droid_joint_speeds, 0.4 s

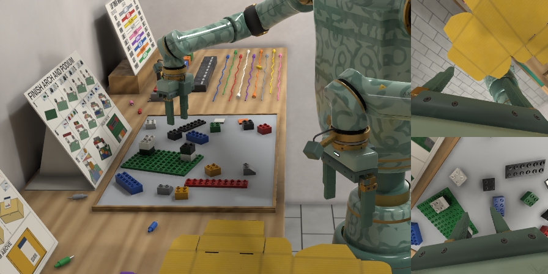R joints 11 65 -15 102 96 -104 110, 379 -461 96, 2 0 -100, -87 -50 -2, 48. L joints 44 75 -54 133 105 -106 88, 318 320 169, 0 0 -100, -1 -100 0, 110. Torso joints 387. Base. Camera 905 1207 736, -32 -87 -37, -93 36 -6

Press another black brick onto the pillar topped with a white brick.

[-0.13, -0.02, 0.12, -0.43, -0.10, 0.28, -0.29, 0.57, 0.00, 0.00, 0.00, 0.00, 0.00, 0.00, 0.00, 0.00, 0.000, 0.000, 0.000, 0.000]
